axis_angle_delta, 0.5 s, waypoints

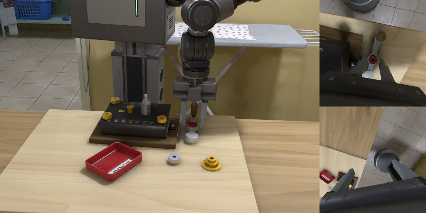R 457 -192 1137, 1 1 -100, -73 -68 -1, 110. L 474 339 916, 7 1 -100, -12 99 0, 38. Base. Camera 1326 458 1390, -87 -22 -45, -25 97 1

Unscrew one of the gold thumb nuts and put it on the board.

right position: 0.0 0.0 0.0
left position: 0.9 -0.9 5.6; rotation: -0.03 0.03 -1.00 11.0; gripper: 3.2
base: 0.0 0.0 0.0
